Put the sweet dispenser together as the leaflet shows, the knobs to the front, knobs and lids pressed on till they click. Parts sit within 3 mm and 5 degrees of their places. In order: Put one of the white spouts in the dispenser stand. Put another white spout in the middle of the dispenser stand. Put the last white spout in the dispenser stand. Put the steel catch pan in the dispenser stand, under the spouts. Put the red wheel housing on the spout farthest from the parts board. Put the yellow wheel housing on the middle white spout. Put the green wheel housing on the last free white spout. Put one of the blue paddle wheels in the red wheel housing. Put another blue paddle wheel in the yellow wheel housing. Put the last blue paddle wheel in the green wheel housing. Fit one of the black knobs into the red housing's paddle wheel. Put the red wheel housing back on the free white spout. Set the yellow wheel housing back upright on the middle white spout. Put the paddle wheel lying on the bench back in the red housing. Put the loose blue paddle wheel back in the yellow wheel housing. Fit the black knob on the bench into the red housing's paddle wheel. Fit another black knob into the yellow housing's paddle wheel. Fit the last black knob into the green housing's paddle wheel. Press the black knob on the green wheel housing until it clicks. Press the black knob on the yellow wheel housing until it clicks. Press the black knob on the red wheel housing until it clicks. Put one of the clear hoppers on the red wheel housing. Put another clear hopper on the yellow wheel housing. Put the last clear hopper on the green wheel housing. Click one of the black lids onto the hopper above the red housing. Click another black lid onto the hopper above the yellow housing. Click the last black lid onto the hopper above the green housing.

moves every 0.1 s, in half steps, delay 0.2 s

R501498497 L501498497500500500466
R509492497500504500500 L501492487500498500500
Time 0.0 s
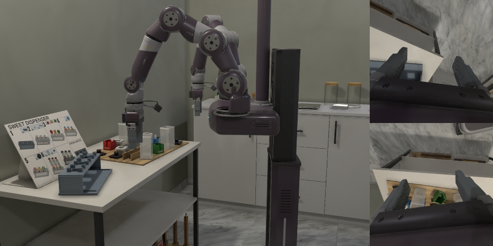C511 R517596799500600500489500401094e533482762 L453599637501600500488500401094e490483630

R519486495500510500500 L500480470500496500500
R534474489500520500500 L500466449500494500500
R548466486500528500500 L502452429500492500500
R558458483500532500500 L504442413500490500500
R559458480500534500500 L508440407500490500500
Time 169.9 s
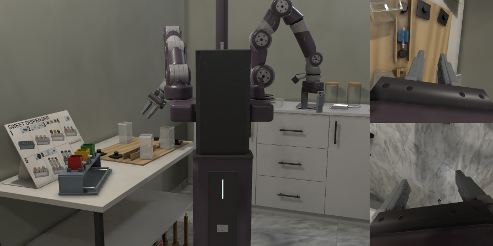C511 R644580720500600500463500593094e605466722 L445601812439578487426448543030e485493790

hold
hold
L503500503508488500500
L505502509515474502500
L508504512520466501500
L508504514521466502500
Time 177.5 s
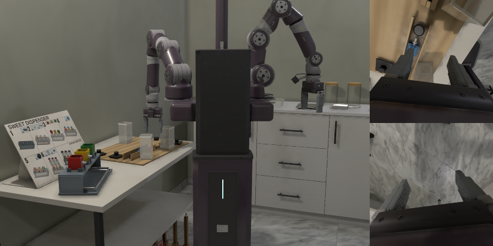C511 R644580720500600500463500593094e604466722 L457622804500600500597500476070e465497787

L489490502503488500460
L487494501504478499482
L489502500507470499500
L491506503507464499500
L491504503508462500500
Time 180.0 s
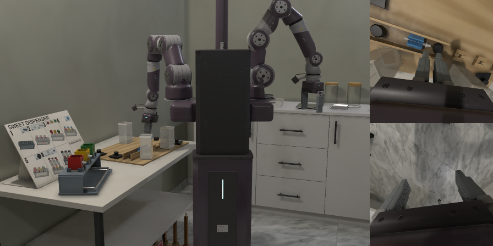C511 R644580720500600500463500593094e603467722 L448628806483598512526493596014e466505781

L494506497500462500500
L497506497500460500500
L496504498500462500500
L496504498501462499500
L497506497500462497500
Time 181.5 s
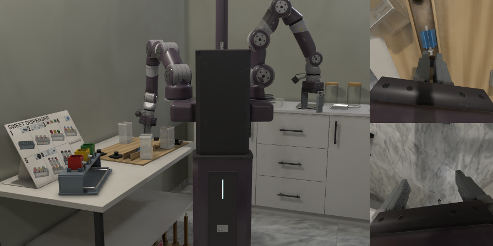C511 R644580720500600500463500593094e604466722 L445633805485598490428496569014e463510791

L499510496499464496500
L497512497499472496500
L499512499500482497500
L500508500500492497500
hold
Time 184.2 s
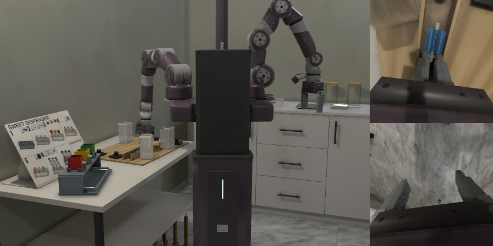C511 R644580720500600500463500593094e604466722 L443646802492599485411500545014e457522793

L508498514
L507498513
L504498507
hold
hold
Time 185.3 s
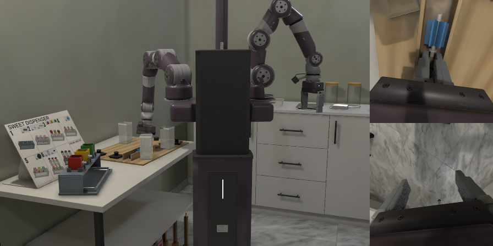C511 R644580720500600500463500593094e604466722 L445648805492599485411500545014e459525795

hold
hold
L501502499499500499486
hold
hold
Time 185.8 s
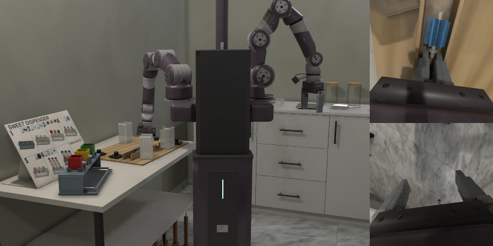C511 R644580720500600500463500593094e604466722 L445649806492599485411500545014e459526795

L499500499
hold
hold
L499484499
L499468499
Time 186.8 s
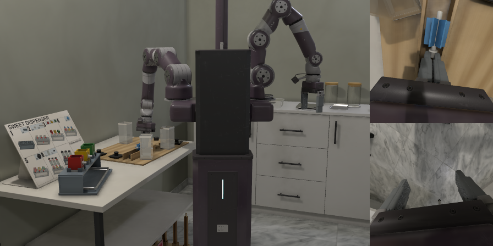C511 R644580721500600500463500593094e604466722 L444639804492599485411500546007e458515791

L459438418504524510500
L458442414505528512500
Re500498500 L459446412504530513500e511456397
L459450412502534511500
Re500498500 L459452412500536511500e524470390
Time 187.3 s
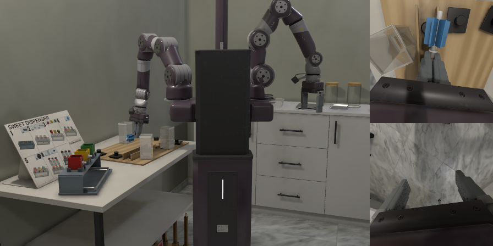C511 R644580720500600500463501593094e604466722 L434623784482598493423490563007e456499770

Re501496499 L458456414498536510500e524474396
L459460415497536508500e513472414
L458462414497536506500e501468428
L461466414493536504500
L458466411491536503500
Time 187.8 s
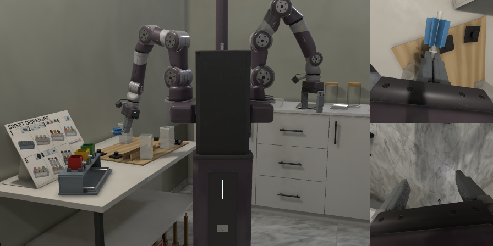C511 R644580720500600500463500593094e605465722 L423612762474596502448484584007e460491745

L458468408490536501500
L457472404490536498500
L457476404487534495500
L459484409489528494500
L462492418489524494500
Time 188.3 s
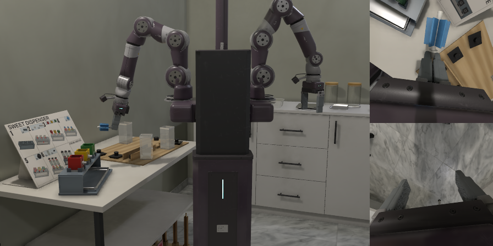C511 R644580720500600500463500593094e605465722 L413603738475597506478489597007e451482730

L465502421489522494500
L466518422489520494500
L470530430490516495500
L479536451493510496500
L488534476496504498500
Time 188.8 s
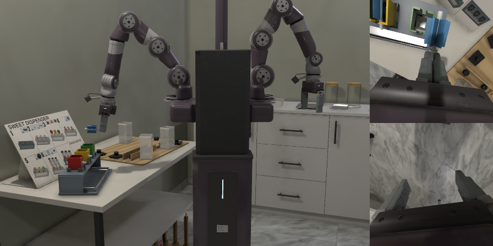C511 R644580720500600500463500593094e605465722 L404605717482598502499497600007e437483718

L493522493
hold
hold
hold
hold
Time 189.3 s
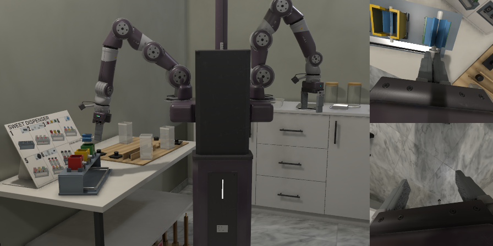C511 R644580720500600500463500593094e605465722 L401611712483599500502500600007e433487716

L501498501
L503498503
hold
L503500503
hold
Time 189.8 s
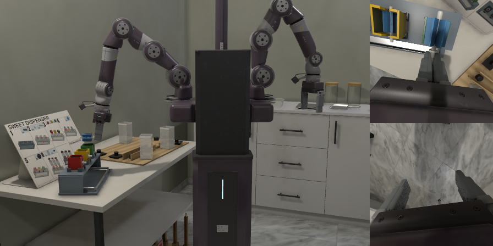C511 R644580720500600500463500593094e605465722 L401610712483599500502500600007e433487716

hold
L500510500500502500500
L500520500500504500500
L499524501
L501524501
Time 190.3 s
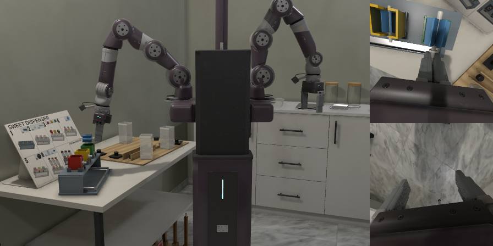C511 R644580720500600500463500593094e605465722 L401613712484599501503500600007e432490716

L503528503
L503532503
L501534501
L501532501
L501524501
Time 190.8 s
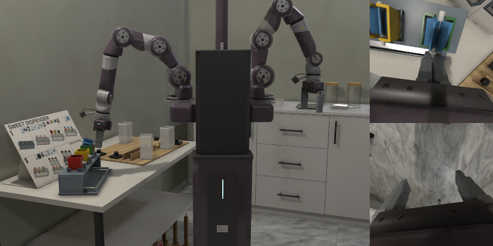C511 R644580720500600500463500593094e605465722 L401621712483599501504500600007e432498716

L501526501
L499526501
hold
hold
hold
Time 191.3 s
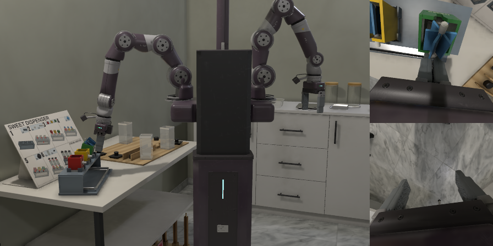C511 R645581720500600500463500593094e606465722 L402624712482598501504500600007e433501716

L501504501
L501500501500500500513
hold
L501498501
hold
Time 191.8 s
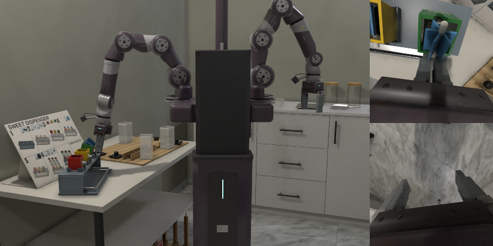C511 R644580720500600500463500593094e605465722 L401624712482598501504500600020e434502716

L501498501
hold
hold
hold
L501496501500500500540
L499494501500500500540
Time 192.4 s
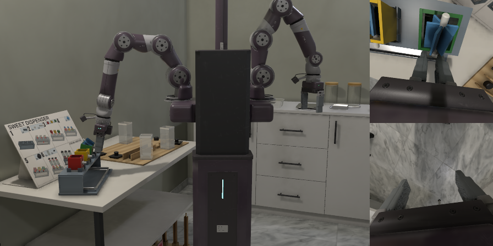C511 R644580720500600500463500593094e605465722 L401624713482598501504500600020e434501716

L496494501500500500537
L496496501
L496496501500500503500
L494496503500500506500
L493496501500498506500
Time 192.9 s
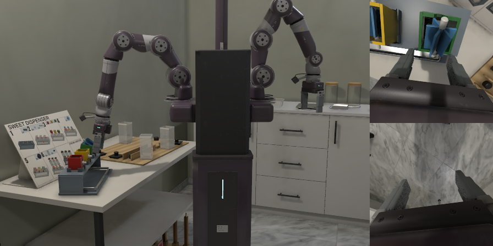C511 R644580720500600500463500593094e605465722 L400623713481598501504500600068e433501716

L491496503500498506500
L491496503500500506500
L490496501500500508500
L490496501500498508500
L491496503501498507500
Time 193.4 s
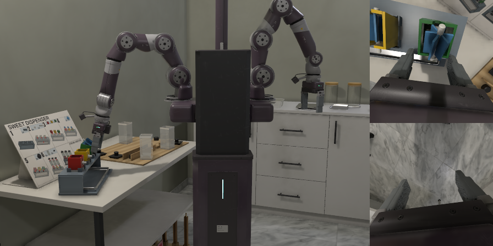C511 R644580720500600500463500593094e605465722 L398623713476597501503500600068e438502717

L490496501500498506500
L490496501500498506500
L490496501500498508500
L491496503500500508500
L491496503501500507500
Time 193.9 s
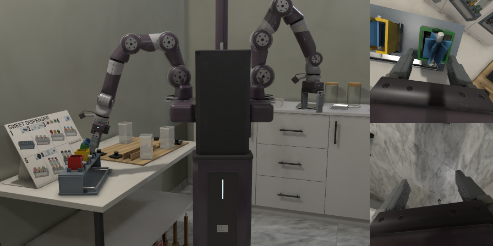C511 R644580720500600500463500593094e605465722 L395622713470595501501500600068e442504718

L491496503500498506500
L490496501500498506500
L490496501501498507500
L490496501500498508500
L490496501498498507500
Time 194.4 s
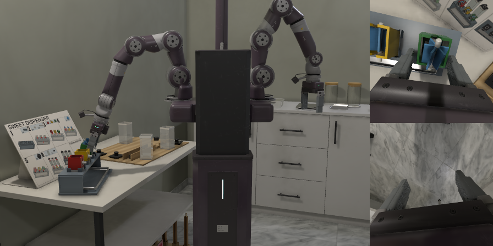C511 R644580720500600500463500593094e605465722 L392621713464593501500499600068e446507718

L491496503500500506500
L491496503501500507500
L492496500501498507500
L492496500500498506500
L493496501500498506500
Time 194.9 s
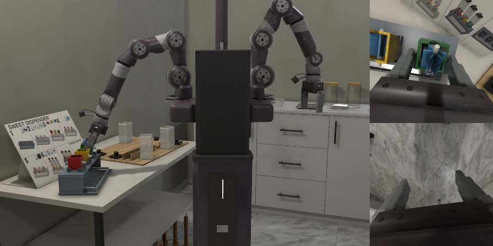C511 R644580720500600500463500593094e605465722 L390621713459591500499499600068e451510719

L493496501500500506500
hold
hold
hold
L500500503500500500475
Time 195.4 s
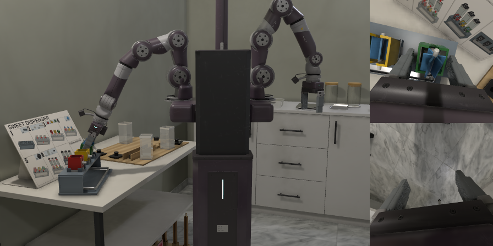C511 R644580720500600500463500593094e605465722 L388620713456590500498499600068e453511719

hold
hold
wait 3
L501496501
L501494501
L499494501500500497500
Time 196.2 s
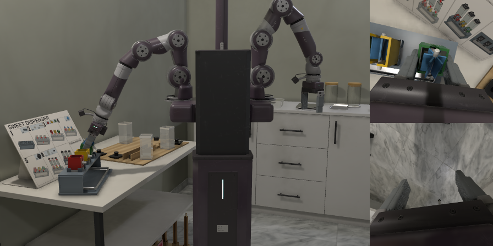C511 R644580720500600500463500593094e605465722 L388620713456590500499499600051e453511719

L500496503499500496500
L500496503500502494500
L500496503500502494500
L500496500500500494500
L501496501500500494500
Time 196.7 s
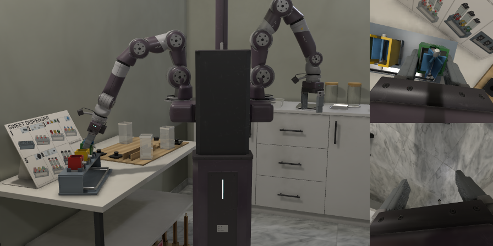C511 R644580720500600500463500593094e605465722 L388619713459591500499500600051e448508719

L501496501500502494500
L499496501499502493500
L499496501500502492500
L501498501
L503498500500500494500
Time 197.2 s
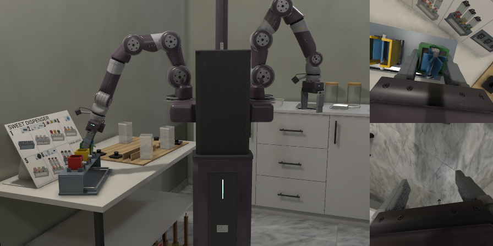C511 R644580720500600500463500593094e605465722 L388619713465594500500500600051e441504718

L503496500499500493500
L501496501499502493500
L501498501500502494500
L503498503500502494500
L504496502500500494500
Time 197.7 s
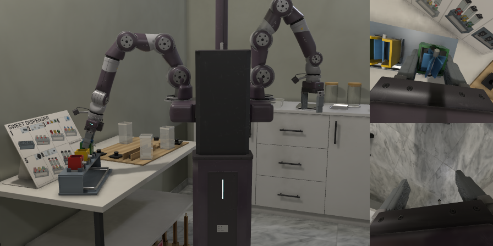C511 R644580720500600500463500593094e605465722 L388618713470595501501500600051e435500717

L503496500500500494500
L503498500500502494500
L504498502
L506498503
L504498502
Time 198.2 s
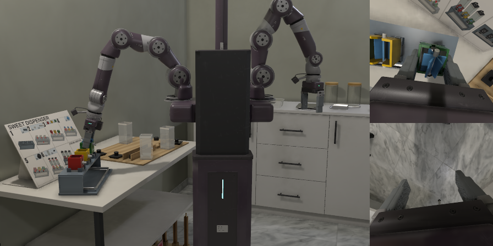C511 R644580720500600500463500593094e605465722 L389618713475597501503499600051e431498716

hold
hold
hold
L501502501
L503504500
L503504500
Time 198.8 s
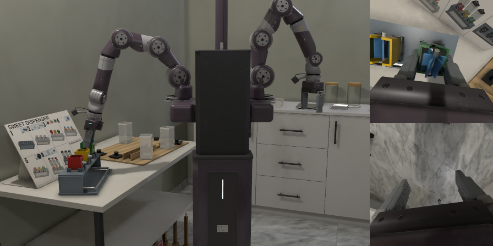C511 R644580720500600500463500593094e605465722 L389618713475597501502499600051e431498716

L503504500
L501504501
L501506501
L501506501
L501504501
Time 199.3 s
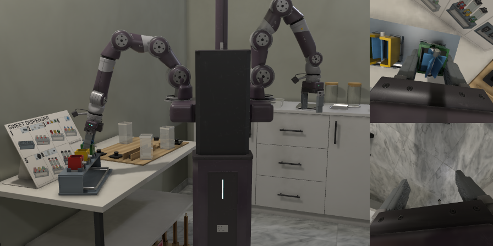C511 R644580720500600500463500593094e605465722 L389620713475597501502499600051e431500716

L501504501
L501504501
hold
hold
L501500501500500500513
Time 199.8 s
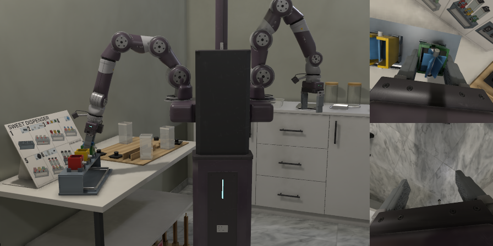C511 R644580720500600500463500593094e605465722 L389622713475597501502499600051e431502716

L501498501
L499488501500500503500
L499480501500500506500
L499474501498500507500
L499470501498500507500
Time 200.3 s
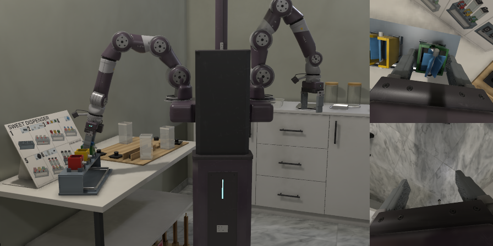C511 R644580720500600500463500593094e605465722 L389620713473596501502499600064e433500717

L499468501498500507500
L499472501500500506500
L496472501
L496472501
L496476501500500500500
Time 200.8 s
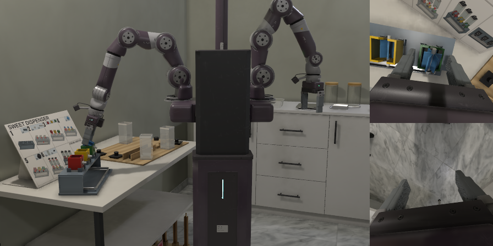C511 R644580720500600500463500593094e605465722 L388612713468595500502500600064e438496717

L497480503
L499488501
L500494503
L501498501
L501498501500500500460
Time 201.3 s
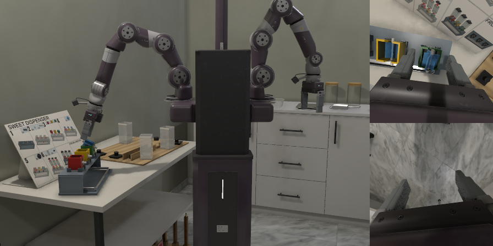C511 R644580720500600500463500593094e605465722 L387608713468595500502500600064e438491718

L501500501500500500460
L501500501500500500460
hold
hold
L501502501
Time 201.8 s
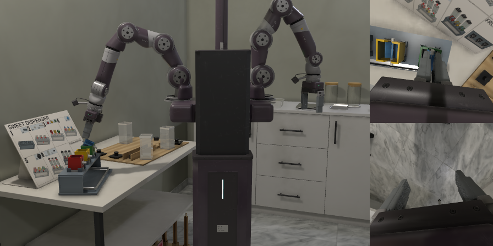C511 R644580720500600500463500593094e605465722 L387608713468595501502500600010e438492718

L500508500
L499512501
L499512501
L500514503
L500518503
L500522503
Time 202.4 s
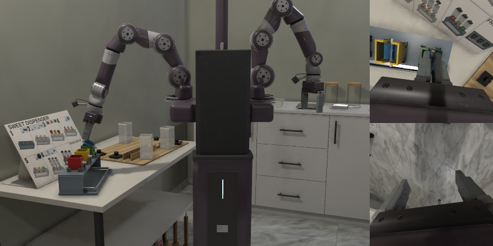C511 R644580720500600500463500593094e605465722 L387610713467594500502500600010e437494717

L500524503
L501524504
L497510503
L501508501
L501506501
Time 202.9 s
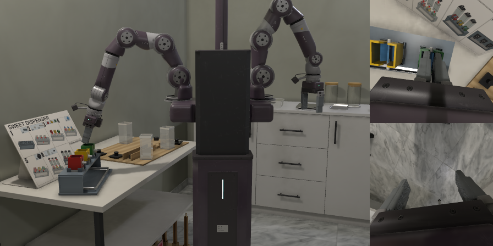C511 R644580720500600500463500593094e605465722 L386614713468595501502500600010e437498717

L501508501
L499506501
hold
hold
hold
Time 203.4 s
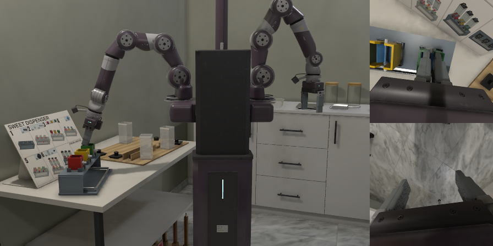C511 R644580720500600500463500593094e605465722 L386617713468595501502500600010e436500717

L501484501
L504470502500500500538
L517462501
L531462501
L544468500
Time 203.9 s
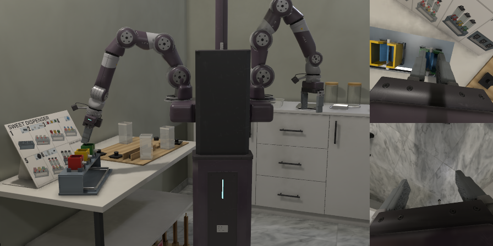C511 R644580720500600500463500593094e605465722 L387612713468595501502500600048e438495717

L554480499
L554486499
L547490500
L528496501
hold
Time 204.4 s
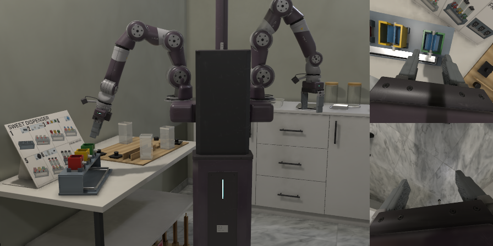C511 R644580720500600500463500593094e605465722 L399606712467594501502500600048e450490718

hold
hold
L504480510
L510462526
L519456553497502503500
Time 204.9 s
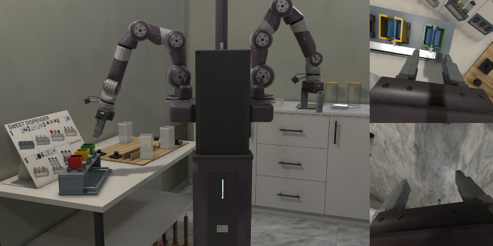C511 R644580720500600500463500593094e605465722 L401604713468595501502500600048e451488719

L527462582496506504500
L530472600496508504500
L534484607497510506500
L536494612496512507500
L536500612497514508500
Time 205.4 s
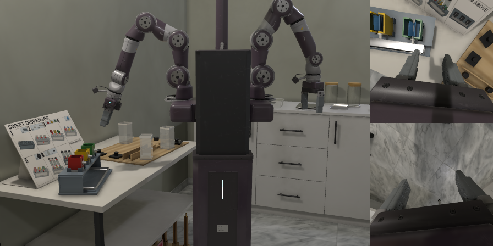C511 R644580720500600500463500593094e605465722 L408596733464593499507504600048e460480730

L534504610497514508500
L534508610497514511500e519512553
L536510612497514511500e513512561
L533510612498516513500e513516561
L533512612501516513500
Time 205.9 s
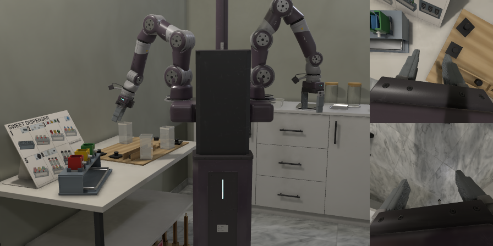C511 R644580720500600500463500593094e605465722 L417597761455589498518511598048e467483745

L533516612502516514500
L534516613502518514500
L534518610505518514500
L534518613506518516500
L533520612508518514500
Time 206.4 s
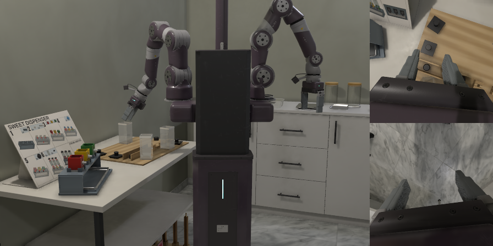C511 R644580720500600500463500593094e605465722 L425601790444582506531514594048e472491762

L534522613508520514500
L534522610509520513500
L534524610512518513500
L536526612512518513500
L536528612514518512500
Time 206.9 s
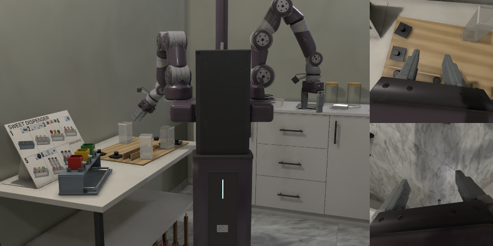C511 R644580720500600500463500593094e605465722 L433607819435574520543514589048e479503777

L534528610515518510500
L536530609514518509500
L536532606515518508500
L534536605515518508500
L534540605515516505500
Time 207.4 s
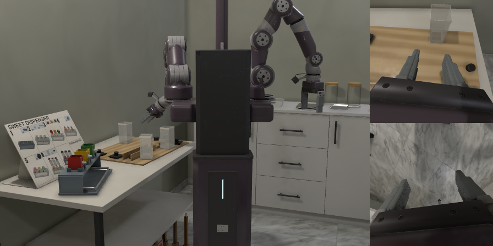C511 R644580720500600500463500593094e605465722 L442616848433564537555509583048e486520789

L535544602514514503500
L535550599514514503500
L532556590514514503500
L530562579511512503500
L519558553508510500500
